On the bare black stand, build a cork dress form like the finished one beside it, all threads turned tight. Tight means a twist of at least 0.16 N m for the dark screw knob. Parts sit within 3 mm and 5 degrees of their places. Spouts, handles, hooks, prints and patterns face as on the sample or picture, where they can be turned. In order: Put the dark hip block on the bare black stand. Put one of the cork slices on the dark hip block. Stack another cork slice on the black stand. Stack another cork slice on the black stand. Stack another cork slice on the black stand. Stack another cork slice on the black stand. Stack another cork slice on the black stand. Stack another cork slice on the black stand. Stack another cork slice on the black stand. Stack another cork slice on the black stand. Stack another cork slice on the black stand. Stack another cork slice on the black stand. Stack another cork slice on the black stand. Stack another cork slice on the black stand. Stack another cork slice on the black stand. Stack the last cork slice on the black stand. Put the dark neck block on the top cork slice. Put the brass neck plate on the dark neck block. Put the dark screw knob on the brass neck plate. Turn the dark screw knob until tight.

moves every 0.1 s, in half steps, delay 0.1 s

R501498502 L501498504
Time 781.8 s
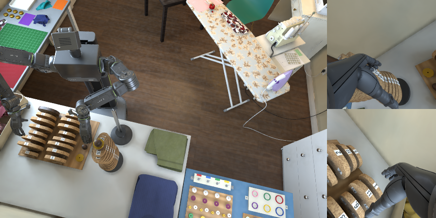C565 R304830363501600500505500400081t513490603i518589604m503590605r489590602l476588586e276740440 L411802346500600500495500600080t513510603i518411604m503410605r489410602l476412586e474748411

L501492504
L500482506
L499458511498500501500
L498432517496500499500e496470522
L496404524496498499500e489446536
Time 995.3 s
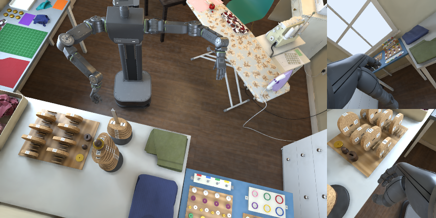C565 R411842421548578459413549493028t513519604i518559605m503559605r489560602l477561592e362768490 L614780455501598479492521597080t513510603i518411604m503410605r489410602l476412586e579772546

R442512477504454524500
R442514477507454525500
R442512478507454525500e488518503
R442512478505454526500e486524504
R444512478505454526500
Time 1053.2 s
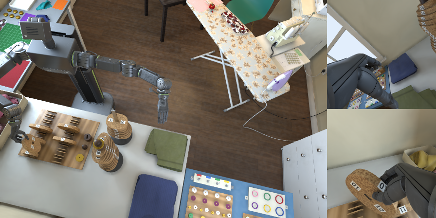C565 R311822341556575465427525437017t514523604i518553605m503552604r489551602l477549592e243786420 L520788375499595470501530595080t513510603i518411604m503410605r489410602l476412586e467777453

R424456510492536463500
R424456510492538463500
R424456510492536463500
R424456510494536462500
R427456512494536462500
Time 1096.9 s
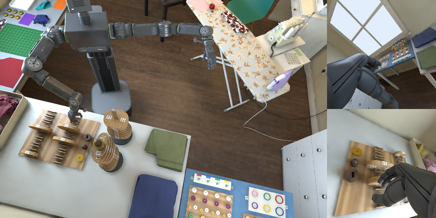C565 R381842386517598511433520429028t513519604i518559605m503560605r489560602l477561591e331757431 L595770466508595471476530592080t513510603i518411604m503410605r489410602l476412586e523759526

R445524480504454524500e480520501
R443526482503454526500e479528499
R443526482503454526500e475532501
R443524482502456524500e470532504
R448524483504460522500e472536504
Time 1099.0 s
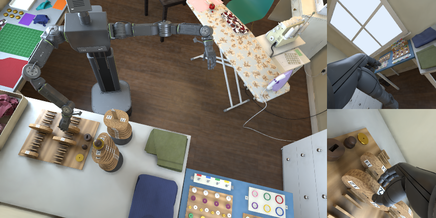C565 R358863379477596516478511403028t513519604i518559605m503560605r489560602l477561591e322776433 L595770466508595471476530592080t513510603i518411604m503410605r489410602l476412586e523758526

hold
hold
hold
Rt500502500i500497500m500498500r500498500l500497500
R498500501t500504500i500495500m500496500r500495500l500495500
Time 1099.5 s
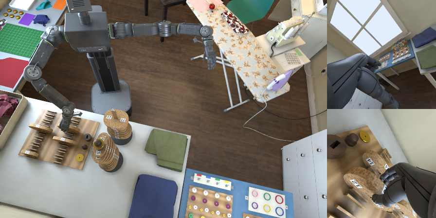C565 R358865379477596515478510403027t513520604i518559605m503559605r489559602l477561591e322776433 L595770466508595471476530592080t513510603i518411604m503410605r489410602l476412586e523758526

Rt500504500m500496500l500495500
Rt500504500i500495500m500496500r500495500l500495500
Rt500499500i500499500m500496500r500495500l500495500
Rm500495500r500495500l500495500
R497500503t500502500i500498500m500501500r501500500l500496500
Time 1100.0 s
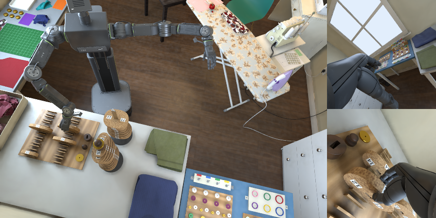C565 R358865379477596515478510403021t513521605i518554605m503554605r489553602l477553592e322777433 L595770466508595471476530592080t513510603i518411604m503410605r489410602l476412586e523758526

Rt501512498i500494499m500500499r500499500
Rt502520494i499491497m500498498
Rt502522492i499489496m500495498r500497499
Rt501520493i499488496r501496499
Rt501520493i500487496m500494498r501495498l500499500
hold
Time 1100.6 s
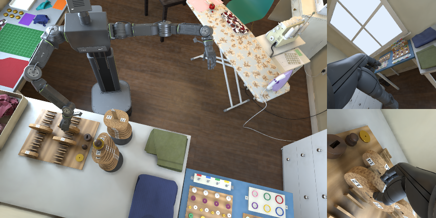C565 R358865379477596515479510403017t513524604i517553605m503554605r489553602l477550592e322777433 L595770466508595471476530592080t513510603i518411604m503410605r489410602l476412586e523758526

Rr500496499
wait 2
R499492502
R499484502
R499470502499502498500
R501456502
R503444503498508492500
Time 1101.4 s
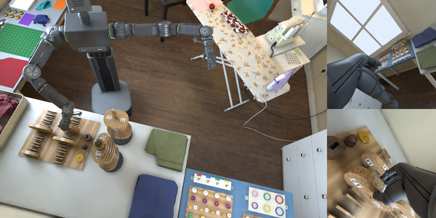C565 R358863379478596515478510403017t513523604i518553605m503553605r489553603l477550592e321776433 L595770466508595471476530592080t513510603i518411604m503410605r489410602l476412586e523758526

R505436505498514486500
R510434506500522477500
R517436508500530471500
R519438507499534467500
R519438509499536465500
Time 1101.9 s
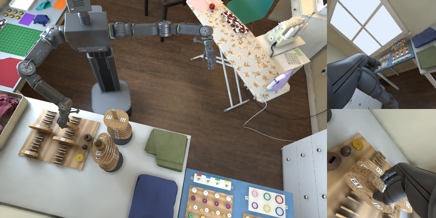C565 R361851380492598516468513406017t513524604i518553606m503553605r489552603l477550592e316770434 L595770466508595471476530592080t513510603i518411604m503410605r489410602l476412586e523758526

R520438511498538463500
R520438511500538463500
R520440513500538463500
R520438511500538463500m501496499r501495498l500499500
R522438511498538463500
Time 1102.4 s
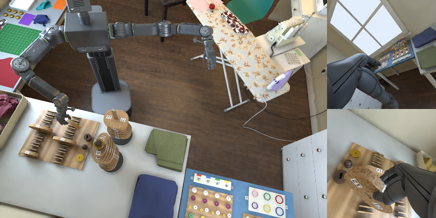C565 R366839382521597514449523417017t513524604i518553606m503553605r489552603l477550592e310766437 L595770466508595471476530592080t513510603i518411604m503410605r489410602l476412586e523758526

R522440511498536461500
R520442513498536461500
R520442513498536461500
R520440513500538463500
R522440513500538463500e481484514
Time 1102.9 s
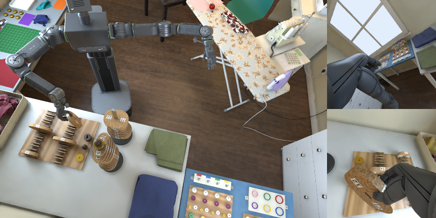C565 R372827383547588504437537432017t514524604i518553606m504553605r490552602l477549592e304764440 L595770466508595471476530592080t513510603i518411604m503410605r489410602l476412586e523758526

R522440513500538463500
R524442512498538463500
R522442513498538461500
R523442515498536461500
R523442515498536461500
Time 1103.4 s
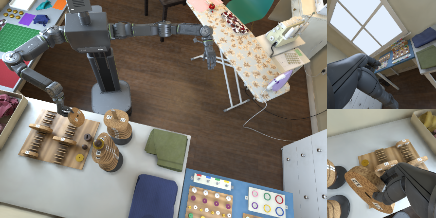C565 R378814385569571486433555451017t514524604i518553606m504553605r490552602l477549592e299762444 L595770466508595471476530592080t513510603i518411604m503410605r489410602l476412586e523759526

R523442515498536463500
R525442514500538463500
R525442514500538463500t499520493r500496499l501500500
R525442514498538461500
R525442514498536461500
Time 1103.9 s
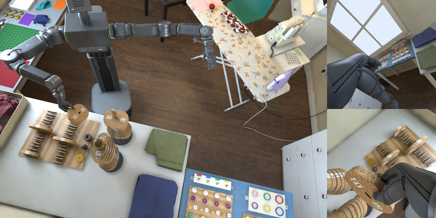C565 R383803387578554469438570466017t513524604i518553606m504553605r489552602l477549592e298761445 L595770466508595471476530592080t513510603i518411604m503410605r489410602l476412586e523759526

R525444516498536461500
R527442515498536461500
R526442513498538463500
R526442513498538463500
R526442513498538461500
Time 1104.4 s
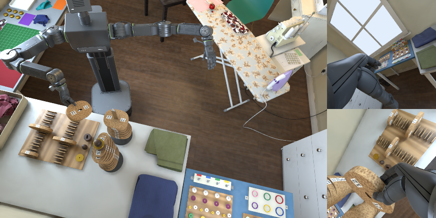C565 R389791389578533447451584479017t513524604i518553606m504553605r489552602l477549592e298760445 L595770466508595471476530592080t513510603i518411604m503410605r489410602l476412586e523759526

R527442515498538461500e518486489
R529442515498538461500
R529442515498536461500
R528442513498536461500
R530442512498536461500e535478482
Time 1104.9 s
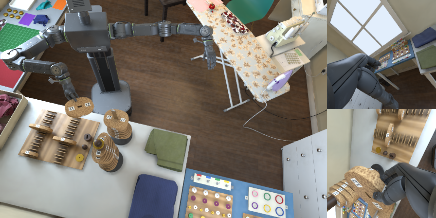C565 R395779390568513428470595489017t513524604i518553606m504553605r489552603l477549592e301758443 L595770466508595471476530592080t513510603i518411604m503410605r489410602l476412586e523758526

R528442513500538461500e540454487
R530442512498538461500e543440490
R528444513498536463500e544434494
R526448513497532468500e545440496
R520458511499526473500e537450498
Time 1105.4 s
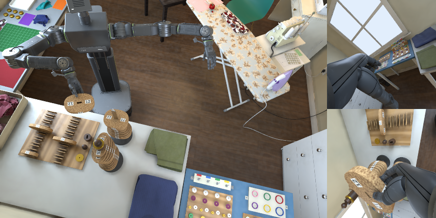C565 R401766392547496412495600493017t513524604i518553606m504553605r489552603l477549592e310747440 L596770466508595471476530592080t513510603i518411604m503410605r489410602l476412586e523758526

R512470507499518482500e527466499
R505482505e516478500
R501490504498504494500r501495498
hold
hold
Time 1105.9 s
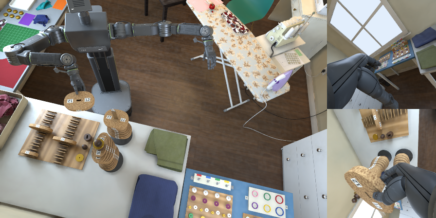C565 R403762393539492408503600492017t513524604i518553606m504553605r490552602l477549592e314742440 L595770466508595471476530592080t513510603i518411604m503410605r489410602l476412586e523758526

R497498503500500500500
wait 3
B500502499
B499507497
B497515494
B496523490
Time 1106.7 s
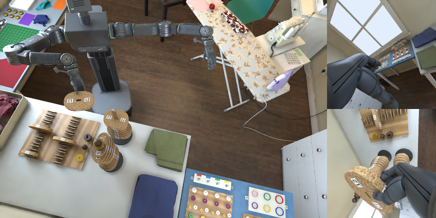C565 R403762393539492408503600493017t513524604i518553606m504553605r490552602l477549592e314742441 L596769465508595471476530592080t513510603i518411604m503410605r489410602l476412586e525758526

B495530487
B494537484
B493544481
B492549479
B491553477
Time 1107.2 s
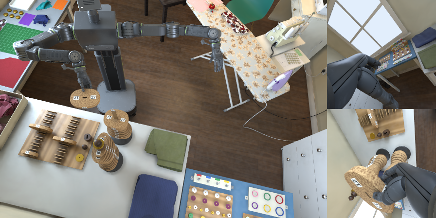C565 R413762399533492406502600492017t513524604i518553606m504553605r490552602l477549592e330742453 L610770460506595470481530593080t513510603i518411604m503410605r489410602l476412586e545758524

B491557475
B491560474
B490561474
B490562474
B490561474
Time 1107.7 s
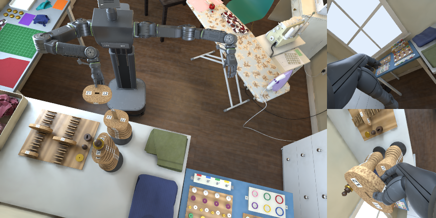C565 R431762407524492403501600492017t513524604i518553606m504553605r490552602l477549592e353742469 L633770449503595470490530595080t513510603i518411604m503410605r489410602l476412586e574758519

B491559474
B491556475
B492553477
B492548480
B493542482
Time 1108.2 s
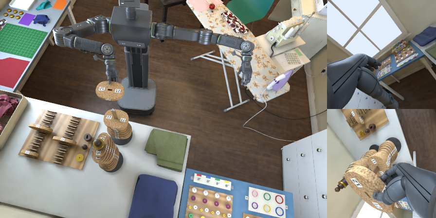C565 R448762413516492402501600492017t513524604i518553606m504553605r490552602l477549592e375743481 L653770437500595470499530595080t513510603i518411604m503410605r489410602l476412586e600758512

B494535484
B495529487
B497521491
B498513495
hold
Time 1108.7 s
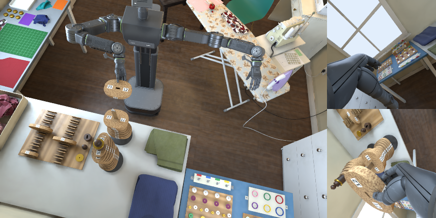C565 R457762415511492401500600492017t513524604i518553606m504553605r490552602l477549592e385743487 L663770430499595470503530595080t513510603i518411604m503410605r489410602l476412586e611759509

hold
hold
Rl499499500
hold
hold
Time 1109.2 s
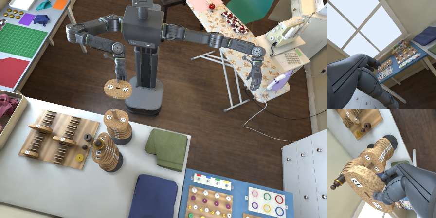C565 R457762415511492401500600492017t513524604i518553606m504553605r490552602l477549592e386742487 L663769430499595470503530595080t513510603i518411604m503410605r489410602l476412586e612758508

hold
hold
Rr500495498l501501500
hold
hold
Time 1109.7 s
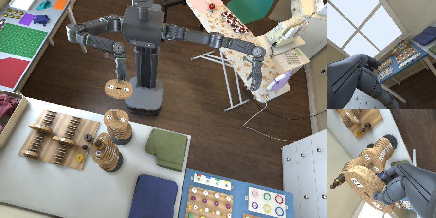C565 R458762415511492401500600492017t513524604i518553606m504553605r490552602l476549592e386742487 L664770430499595470503530595080t513510603i518411604m503410605r489410602l476412586e612758508

hold
R493500483e506494498
R488500462499500502500l500499500e509494495
R480502435497500505500e513502488
R477504415495500505500e518510481
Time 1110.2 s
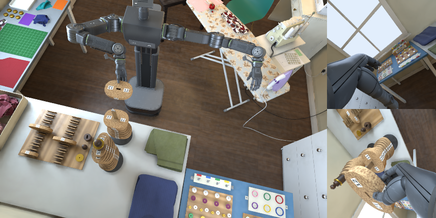C565 R458762413511492401500600492017t513524604i518553606m504553605r489552602l477549592e387742487 L664770430499595470503530595080t513510603i518411604m503410605r489410602l476412586e612758508

R476504403495500505500e522514475
R475506401495500505500
R476504413497500505500
R481504429
R484506448
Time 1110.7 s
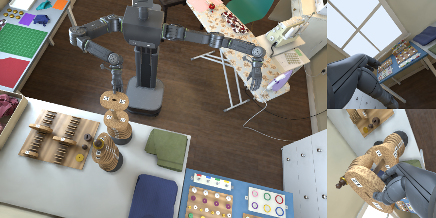C565 R453763393511490401496599490017t513524604i518553606m504553605r489552602l477549592e392745482 L664770430499595470503530595080t513510603i518411604m503410605r489410602l476412586e612758508

R489510468
R491514484
R495518495m500497499
R496520499t498519493
R499524502
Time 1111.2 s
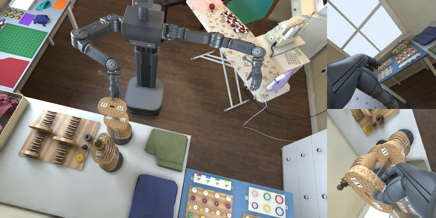C565 R452766387511490401495599490017t513524604i518553606m504553605r489552602l477549592e393747480 L664770430499595470503530595080t513510603i518411604m503410605r489410602l476412586e612758508

R499530502
R499536502
R497538503e501514496
R497538503
R497532505
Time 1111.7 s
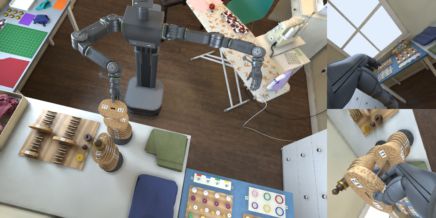C565 R452772387511490401496599490017t513523604i518553606m504553605r489552602l477549592e393750479 L664770430499595470503530595080t513510603i518411604m503410605r489410602l476412586e612758508

R497528505
hold
R499508502
hold
hold
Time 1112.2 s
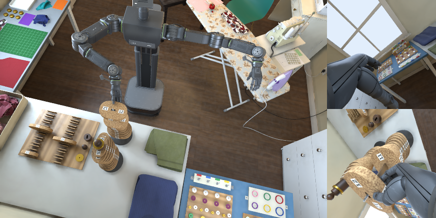C565 R452777387511490401495599490017t513523604i518553606m504553605r489552602l477549592e392752479 L664770430499595470503530595080t513510603i518411604m503410605r489410602l476412586e612758508

hold
R499512502
R499530502t500520494l501500499
R499556502
R497576503
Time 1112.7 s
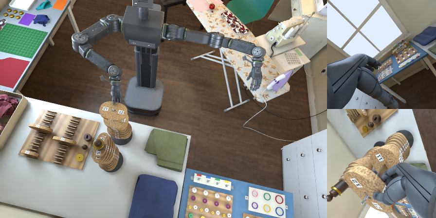C565 R452780387511490401496599490017t513523604i518553606m504553605r489552602l477549591e392753479 L664770430499595470503530595080t513510603i518411604m503410605r489410602l476412586e612758508

R497578503e502540491
R497572503l499501501e502534493
R499550504
R499530504502500501500t499515496i499490497m500498500r501496498l500501500
R499516504511500501500t500505499i500497499m500499500r500499500l501499499
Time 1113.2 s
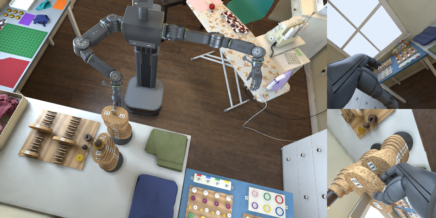C565 R452794387511490401496599490017t513523605i518553606m504553605r489552602l477550592e392760477 L664770430499595470503530595080t513510603i518411604m503410605r489410602l476412586e612758508

R499510502523500502500t500499500i500501500m500501500r500501500l501500499
R499504502532502504500t500499500l500501500
R499500502538502504500t500499500i500502500m500502500r500502500l500502500
R499498502543502505500t500498500i500502500m500503500r500503500l500503500
R498496507545502504500t500495500i500507500m500506500r500507500l500508500
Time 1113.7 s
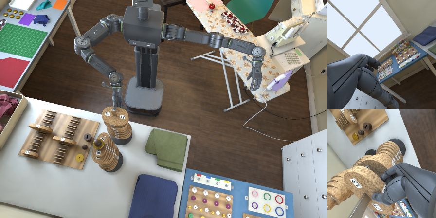C565 R451796387510508401493600507022t513521605i518556606m504555605r489554602l477551591e395757476 L664770430499595470503530595080t513510603i518411604m503410605r489410602l476412586e612758508

R499498511542502503500t500496500r500507500l500510501
R498500515538502504500l500509501
R497506519532502504500i500501500
R496512524526502503500t500500499l500503500
R494526533519502501500t500501500
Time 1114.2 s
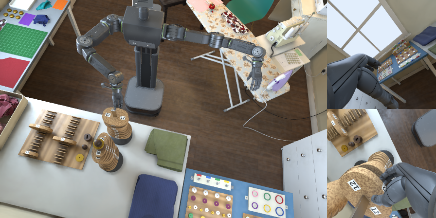C565 R451798389508534406491594534032t513517605i518562606m504561605r489561602l477562592e399754474 L664770430499595470503530595080t513510603i518411604m503410605r489410602l476412586e612759508

R495538543
R499534558506500500500e482500509
R505522571i500501500
R511508578
R513500579
